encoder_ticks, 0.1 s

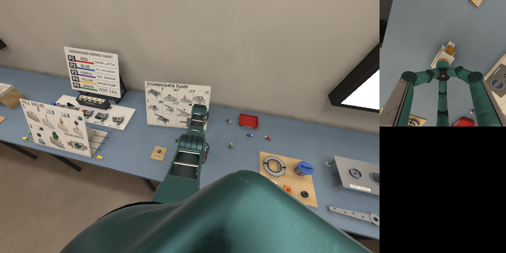R joints 58 48 28 3 -115 3, 330 -384 938, 2 -2 -100, 49 -87 2, 19, tips 0 -17 151, 16 9 152, -15 9 151. Torso joints 834. Base. Head -49 54. Camera 78 -55 1718, 38 -44 -81, -75 -66 0
2704,2594,2371,2078,739,2086,19,0,-17,151,16,9,152,-15,9,151,834,0,0,2048,1495,2668

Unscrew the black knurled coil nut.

2664,2568,2430,1900,730,1814,21,0,12,132,-20,-12,121,19,-11,122,834,0,0,2048,1495,2668
